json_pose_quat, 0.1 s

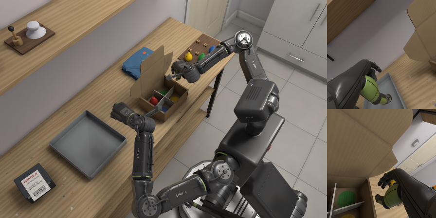R 508 -147 929, 21 -14 -97, 78 -57 25, 24, tips 15 27 124, 23 67 125, 6 66 126, -10 40 66, -22 39 59. L 528 255 999, 41 -5 -91, -90 11 -42, 49, tips 15 -3 124, 15 -90 125, 6 -43 74, -10 -40 66, -22 -39 60. Base. Camera -9 694 2015, 33 -47 -82, -80 -61 3
{"right": {"position": [0.508, -0.147, 0.929], "rotation": [0.109, 0.885, 0.449, 0.061], "gripper": 0.024, "thumb": [0.015, 0.027, 0.124], "index": [0.023, 0.067, 0.125], "middle": [0.006, 0.066, 0.126], "ring": [-0.010, 0.040, 0.066], "little": [-0.022, 0.039, 0.059]}, "left": {"position": [0.528, 0.255, 0.999], "rotation": [0.143, -0.648, 0.731, -0.159], "gripper": 0.049, "thumb": [0.015, -0.003, 0.124], "index": [0.015, -0.090, 0.125], "middle": [0.006, -0.043, 0.074], "ring": [-0.010, -0.040, 0.066], "little": [-0.022, -0.039, 0.060]}, "base": [0.000, 0.000, 0.000]}

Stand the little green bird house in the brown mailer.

{"right": {"position": [0.507, -0.199, 0.928], "rotation": [0.111, 0.892, 0.435, 0.056], "thumb": [0.015, 0.028, 0.124], "middle": [0.006, 0.066, 0.125], "little": [-0.021, 0.039, 0.059]}, "left": {"index": [0.015, -0.090, 0.126], "middle": [0.006, -0.044, 0.074], "little": [-0.021, -0.039, 0.059]}}
